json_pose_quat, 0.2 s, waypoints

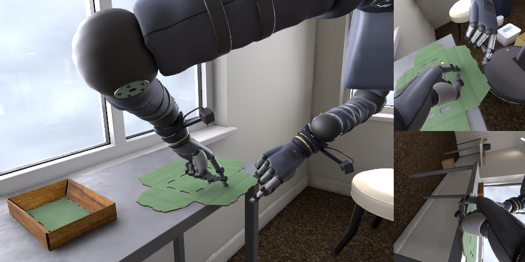R 306 11 772, 65 1 -76, 7 99 7, 0, tips 33 78 95, 29 110 121, 5 40 64, -10 37 59, -22 38 55. L 394 136 797, -23 16 -96, -2 98 17, 0, tips 33 -78 94, 33 -115 119, 5 -40 64, -10 -37 59, -22 -38 54. Camera 18 675 1115, 57 -78 -25, -81 -58 -4
{"right": {"position": [0.306, 0.011, 0.772], "rotation": [0.343, 0.047, 0.938, 0.021], "gripper": 0.000, "thumb": [0.033, 0.078, 0.095], "index": [0.029, 0.110, 0.121], "middle": [0.005, 0.040, 0.064], "ring": [-0.010, 0.037, 0.059], "little": [-0.022, 0.038, 0.055]}, "left": {"position": [0.394, 0.136, 0.797], "rotation": [0.113, 0.018, -0.990, -0.085], "gripper": 0.000, "thumb": [0.033, -0.078, 0.094], "index": [0.033, -0.115, 0.119], "middle": [0.005, -0.040, 0.064], "ring": [-0.010, -0.037, 0.059], "little": [-0.022, -0.038, 0.054]}}

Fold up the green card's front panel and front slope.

{"right": {"position": [0.307, 0.011, 0.772], "rotation": [0.342, 0.046, 0.938, 0.020], "thumb": [0.033, 0.078, 0.094], "ring": [-0.010, 0.038, 0.058], "little": [-0.022, 0.037, 0.055]}, "left": {"position": [0.389, 0.142, 0.783], "rotation": [0.114, 0.016, -0.986, -0.119], "index": [0.028, -0.098, 0.125], "ring": [-0.010, -0.038, 0.058], "little": [-0.022, -0.038, 0.055]}}
